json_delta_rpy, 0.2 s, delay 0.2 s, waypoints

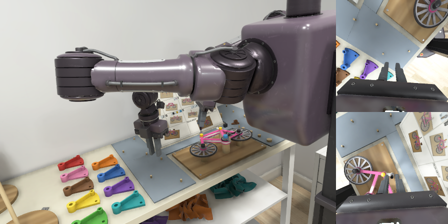R 477 8 918, 10 25 -96, 92 -39 -1, 17. L 390 281 930, 0 0 -100, -89 -45 0, 19. Base. Camera -305 587 1376, 81 -44 -37, -52 -84 -13

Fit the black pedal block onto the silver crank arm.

{"right": {"position": {"x": 6.9, "y": -21.5, "z": 15.7}, "rotation": {"roll": -0.4, "pitch": 0.1, "yaw": 0.2}, "grip": 0.21}, "left": {"position": {"x": -0.1, "y": 0.4, "z": -0.1}, "rotation": {"roll": 0.2, "pitch": -0.3, "yaw": -0.3}}}
